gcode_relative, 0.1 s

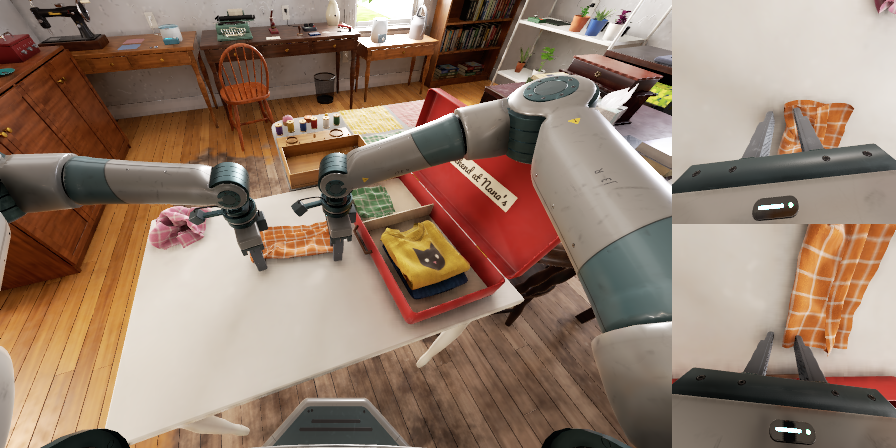R 548 0 17, 3 0 -100, 98 19 3, 38. L 516 205 16, 2 1 -100, 91 40 2, 37. Base. Head 0 48. Camera 135 1 586, 67 0 -75, 0 -100 0

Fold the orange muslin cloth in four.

T2 G91 G1 X0.2 Y-0.4 Z-0.7
